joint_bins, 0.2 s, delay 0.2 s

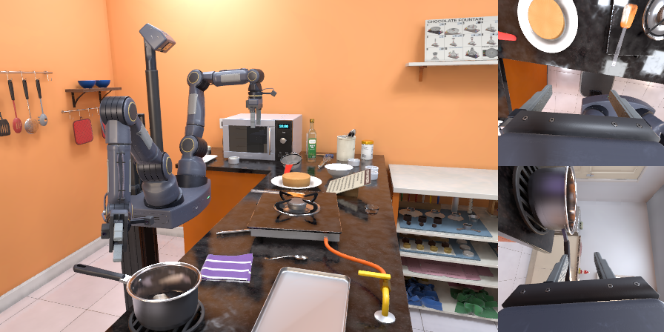R joints 80 26 -4 122 -26 -75 -92, 209 -696 1007, 51 -85 -8, 15 0 99, 50. L joints -8 -1 3 91 -20 93 11, 362 259 1209, 0 0 -100, 0 -100 0, 110. Torso joints 546. Base. Camera 747 -1455 1430, -23 94 -24, 97 24 -1

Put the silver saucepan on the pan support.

127 138 128 118 130 127 126 122 128 128 128 128 128 128 128 255 128 128 128 128
